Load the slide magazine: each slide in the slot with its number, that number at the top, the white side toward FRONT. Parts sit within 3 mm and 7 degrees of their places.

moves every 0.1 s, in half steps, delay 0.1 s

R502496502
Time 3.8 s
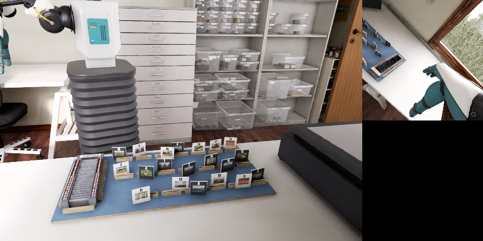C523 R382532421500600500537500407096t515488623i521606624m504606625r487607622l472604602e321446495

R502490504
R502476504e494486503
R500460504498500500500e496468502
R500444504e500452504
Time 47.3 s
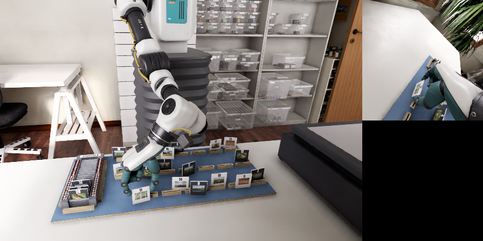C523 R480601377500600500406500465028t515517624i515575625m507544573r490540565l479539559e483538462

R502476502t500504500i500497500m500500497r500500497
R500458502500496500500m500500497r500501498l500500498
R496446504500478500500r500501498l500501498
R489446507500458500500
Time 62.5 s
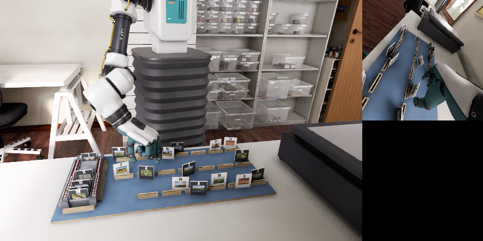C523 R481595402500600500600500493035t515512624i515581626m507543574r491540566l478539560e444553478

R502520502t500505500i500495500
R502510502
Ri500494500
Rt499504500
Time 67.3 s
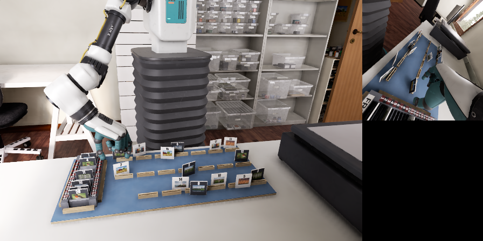C523 R462592402500600500599500513035t515512624i515581625m507543573r490540564l479539559e425546475

R629496463500510500500l500500501
R631496463500508500500
R631496465498508500500
R631496465498508500500
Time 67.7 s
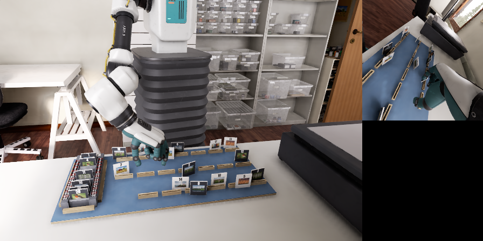C523 R489591394500600501600500507035t515512624i515581625m507543574r490540566l479539560e451548467

R623498466498508500500
R613496469498508500500m500500501
R582500478498506500500
R551504486498504500500
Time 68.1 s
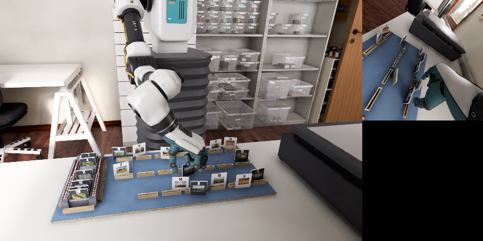C523 R514592387500600500600500501035t515512624i515581625m507543574r490540566l479539560e472540461

R525508493
R512508497
R504504500
R502502500
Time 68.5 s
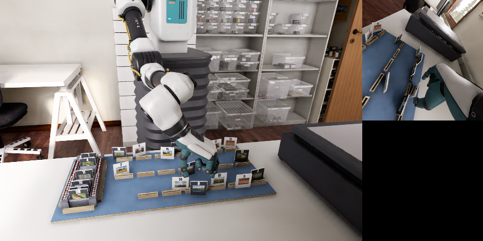C523 R519594385500600500600500500035t515512624i515581625m507543575r490540566l479539560e477536458

hold
hold
hold
R500512502
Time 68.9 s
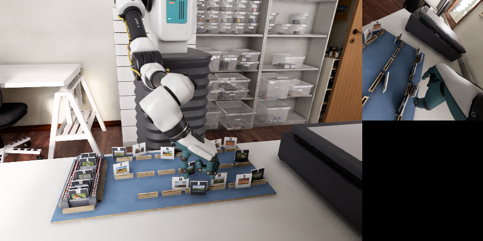C523 R519594384500600500600500500035t515512624i515581625m507543575r490540566l479539560e477536458

R502528502500502500500
R502530502
R500520502t500505500i500495500
R500508502
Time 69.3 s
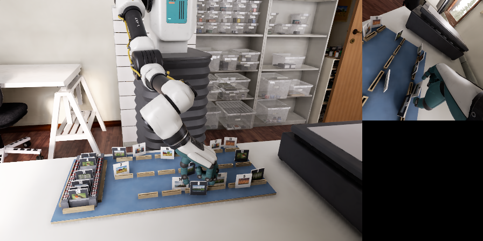C523 R519600384500600500600500499035t515512624i515581625m507543575r490540566l479539560e478535457

Rt500505500i500495500
Rt500504500i500497500
Ri500496500m500500499l500500499
Rm500500497r500500498l500500498
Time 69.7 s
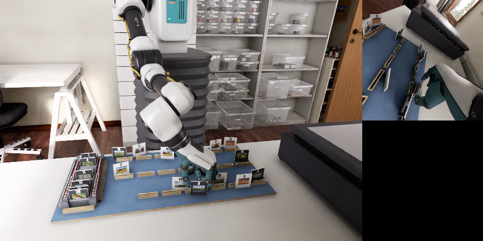C523 R519601384500600500600500499028t515517624i515576626m507543574r490540566l479539560e478535457

R500494504t500504499i501495499r500500497l501500497
R500476504t500505499i501495499m500500497r500500497
R500454502m500500497r500500497l501501498
R500430502r500501498
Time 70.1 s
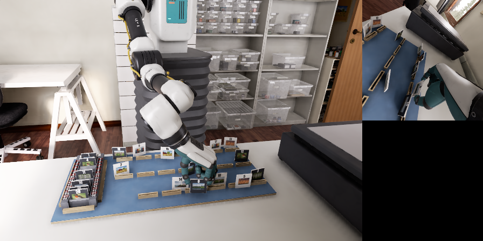C523 R519598385500600500600500499027t515517624i516575625m507543571r490540563l479539557e477535457

R491420505m500501498l500501499
R449440514500496500500
R402470521500492500500
R372492527502490500500
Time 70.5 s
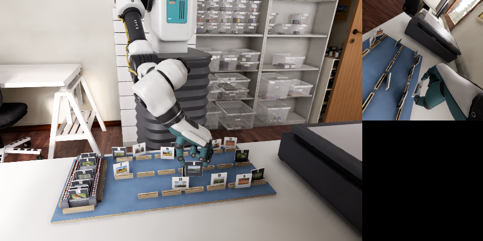C523 R512585386500600499600500501028t515517624i516575625m507544568r490541561l479540556e475539460

R368496527502490500500
R370498529502492500500
R372498529500492500500
R372498529500490500500
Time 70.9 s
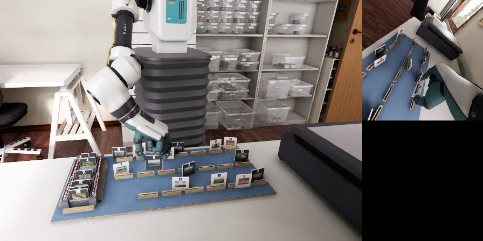C523 R485585391500600500600500507028t515517624i516575625m507544568r490541561l479540556e454545464

R374498529500490500500
R372496529502490502500
R372496527502492502500
R380498526500492500500
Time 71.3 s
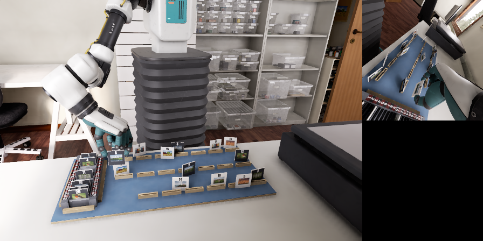C523 R458585397500600500599500514028t515517624i516575625m507544568r490541561l479540556e429544468

R394498524500492500500
R420498519500494500500
R451498512
R478502505500498500500
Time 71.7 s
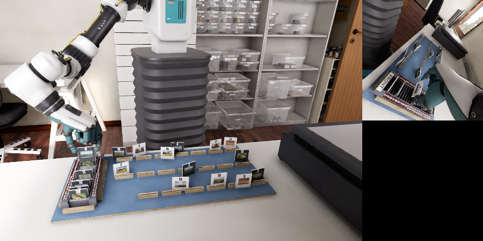C523 R438585401500600500598500519028t515517624i516575625m507544568r490541561l479540556e411537472

R498506500
R504506500
R504502500
hold
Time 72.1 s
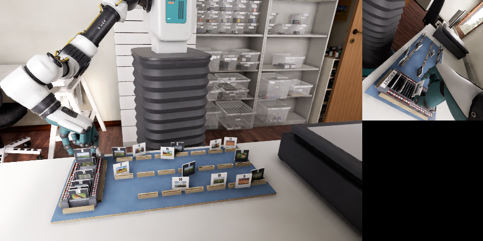C523 R436586401500600500598500519028t515517624i516575625m507544568r490541561l479540556e410536472

hold
hold
R502512502
R504526502500502502500
R504536502
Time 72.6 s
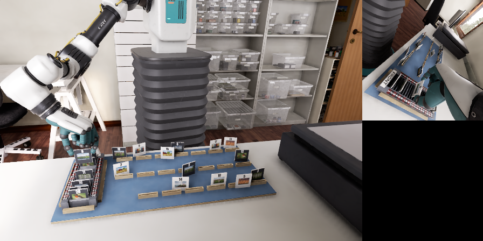C523 R436588401500600500598500519028t515517624i516575625m507544568r490541561l479540556e411536472

R502536502
R500536502t501505500i499495500r500501499l500500499
R500532502
R502522502
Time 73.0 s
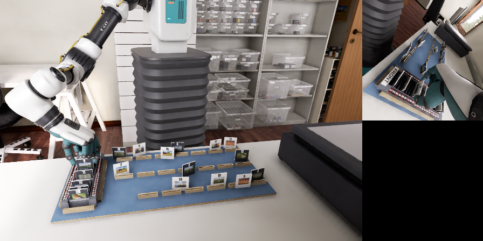C523 R437596401500600500598500518028t515517624i515575625m507544568r490541561l479540555e415539471

R502512502500500500500
hold
R500500502
hold
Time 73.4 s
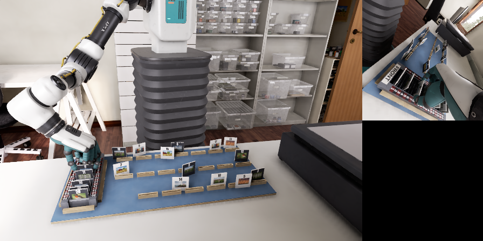C523 R437600401500600500598500519028t516517624i514575626m507544568r490542561l478540555e417540471

Rt500504499i501496499
Rl501500501
R502496502t500502500i500498500
Rt500500501i499500500l500500499
R502492502t500498500i500502500l500500499
R500490502t500496500i500504500
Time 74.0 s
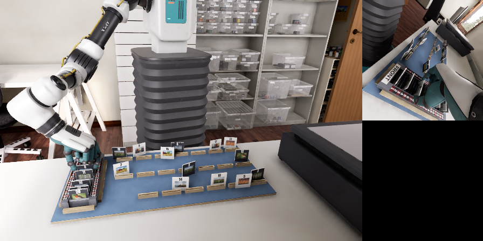C523 R437600401500600500598500518029t516516625i514576626m507544568r490542561l479540555e417540471

R502478502t500494500i500508500m500500502r500499501l500500501
R502464504t500497500i501505500m500499504r500499503l500500502
R533458506496496498500m500499504r500498503
R582466513492488497500i501499500m500500503r500499503l500500502
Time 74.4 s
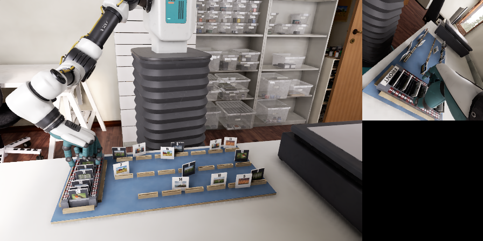C523 R437595401500600500598500519037t515511625i515582626m507543571r490541562l478540556e415539471

R625480516490484497500m500500502r500500502
R639488516488482497500r500500502l500500502
R641492516485482496500
R639496514485482496500r500500501
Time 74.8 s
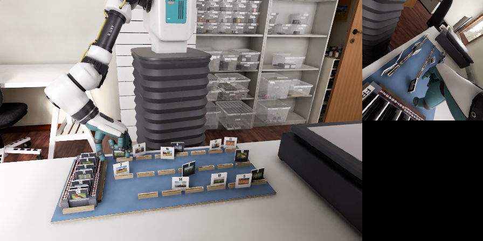C523 R462591403502600492595500530036t516512625i515581626m507543574r490540565l478540558e425546474

R639496514487482495500l501499501
R639496516487482493500l501499501
R635498517487482493500
R627498516487484495500
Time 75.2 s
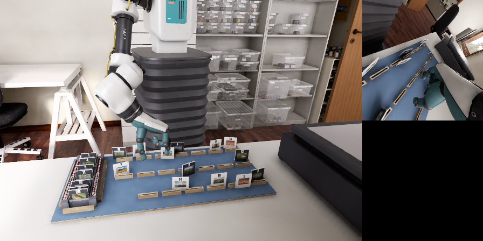C523 R491591406508598483591500542036t516512625i515581626m507543574r490540566l479539559e450553477

R606500514489486495500
R574504510494490497500
R541508505
R520508502
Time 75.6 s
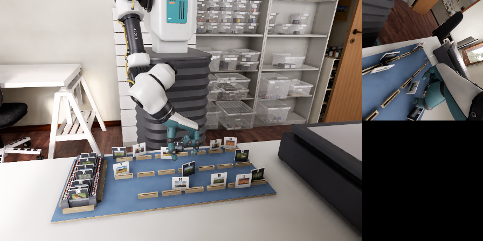C523 R511592408512597478587500550036t516512625i515581626m507543574r490540566l479539559e469553479

R508506499
R506502499498500498500
R504500500
hold
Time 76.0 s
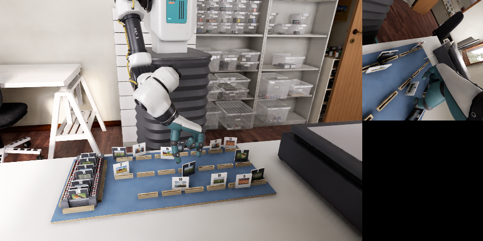C523 R513594407513597477587500550036t516512625i515581626m507543574r490540566l479539559e471552479

hold
hold
R500514504
R502530504
R502532504
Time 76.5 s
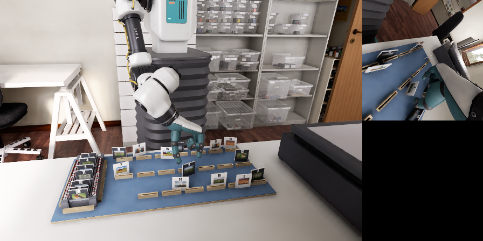C523 R513595407513597477587500550036t516512625i515581626m507543574r490540566l479539559e471552479

R502520502t500505500i500495500
R500510502
R500502502i500495500
Rt499504500i500496500
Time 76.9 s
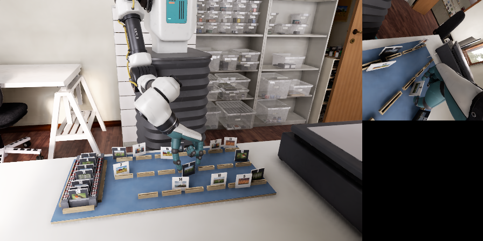C523 R513601407513597477587500550031t516515625i515578626m507543574r490540566l479539559e471552479

Rt499502500
Rt500504499i500496499m500500498r500501498l500500498
R502492502t500505499i500495499m500500497r500500497
R502476502t501505499m500500497l500500497
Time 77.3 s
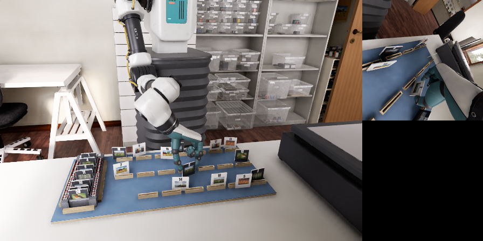C523 R513601407513597477587500550028t515517625i515575626m507543573r490540566l479539559e471552479

R496458502500502500500m500500497r500500497
R474440505500504500500l500501498
R445434508500506500500t500504500i501495500m500500498
R409444513500510500500
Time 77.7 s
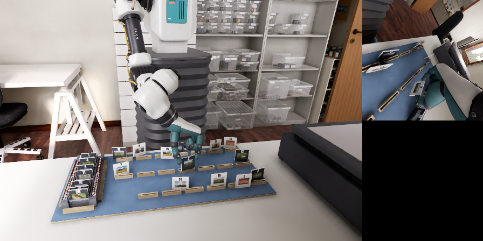C523 R511593407513596477587500549027t516517624i515575625m507543570r490540562l479540556e470553480

R383464516502514500500
R367480517502516500500
R365488516500516500500
R365494518500516500500
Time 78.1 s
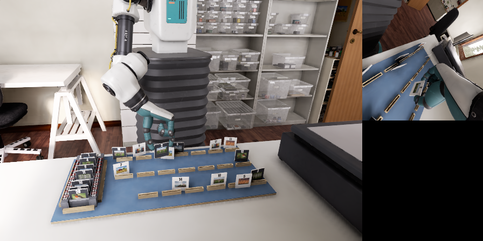C523 R489585410511597476591500541027t515517624i515574626m507543568r490540561l478540555e446555483

R367498517500516500500
R369498517500516500500
R369498515500514500500
R375498514500514500500
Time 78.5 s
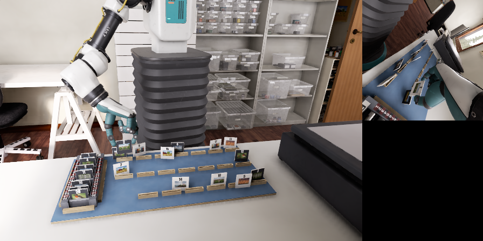C523 R460585413508597475596500530027t515517624i515574626m507543568r490540561l478540555e408543489

R387498511500514500500
R414496508500510500500
R444498504500506502500
R478502499
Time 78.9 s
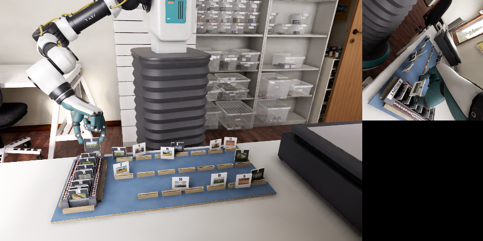C523 R436585416506597475598499521027t515517624i515574626m507543568r490540561l478540555e383516491

R498506496
R506504497
R504502498
hold
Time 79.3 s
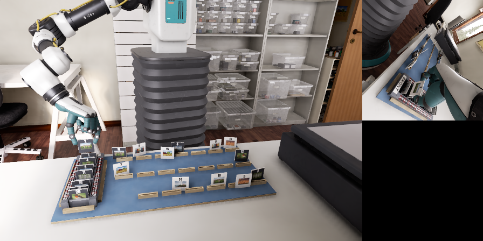C523 R434586415505597475598500520027t515517624i515574626m507543568r490540561l478540555e382515491

hold
hold
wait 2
R504498500
hold
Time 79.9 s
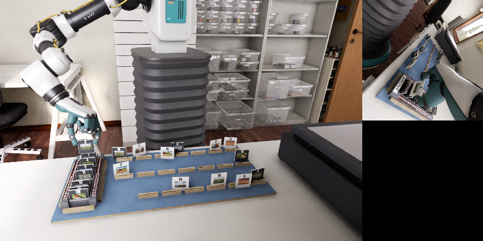C523 R434587415505597475598500520027t515517624i515574626m507543568r490540561l478540555e383516491

hold
hold
R502512502
R502528502
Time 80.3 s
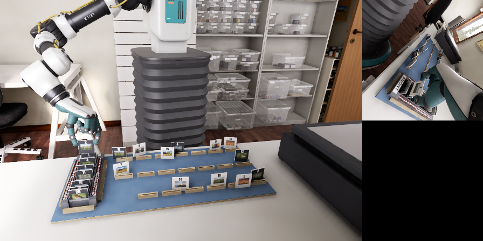C523 R434587415505597475598500520027t515517624i515574626m507543568r490540561l478540555e383516491

R504536502
R504536500
R502536500
R502532500
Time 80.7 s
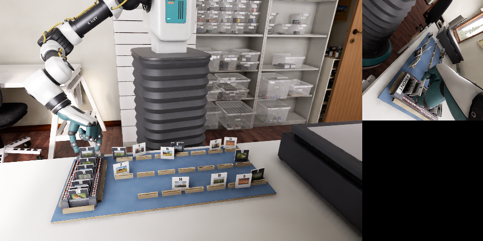C523 R434594415505597475598500520027t515517624i515574626m507543568r490540561l478540555e388525493

R502522502
R500514502
hold
R502500500
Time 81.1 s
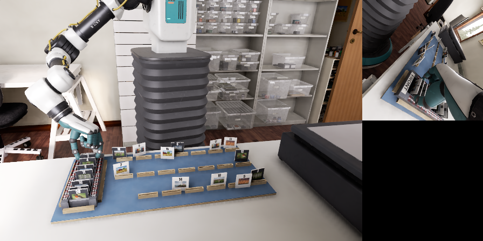C523 R434600415505597475598500520027t515517624i515574626m507543568r490540561l478540555e392530494

hold
hold
hold
R500496500t501503500i500498500
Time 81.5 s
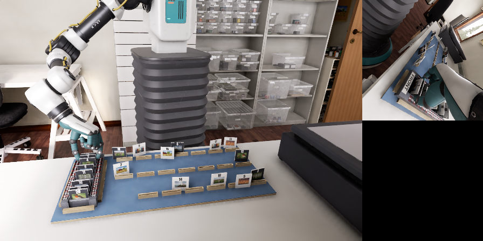C523 R434600415505597475598500520027t515517624i515574626m507543568r490540561l478540555e392531494

R500494500t500501500i500499500
R502492502t500498500i500502500
R502486502t500495500i500504500
R502474502t500494500i500507500m500500502r500500501l500500501
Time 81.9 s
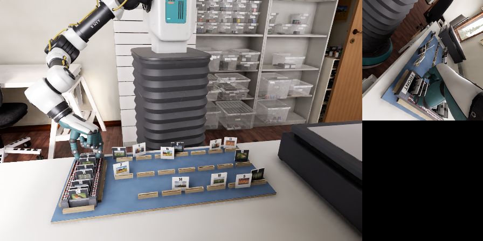C523 R434599415505597475598500520030t516515625i515576626m507543568r490540561l478540555e392530494

R509464505500502500500t500497500i500505500m500500504r500500502l500499502
R535464526500508500500m500500504l501499503
R568468550500514500500t500501500m500500503r500500502
R586482565500518500500m500500502r500500502l500500502
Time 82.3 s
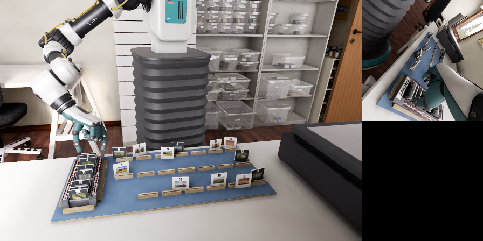C523 R438593418504597475599500516036t515511625i515582626m507543572r490540563l479539558e387525494

R584492563500518498500r500500502
R561502543500514498500l500500501
R537506526500508500500
R519510508500504500500
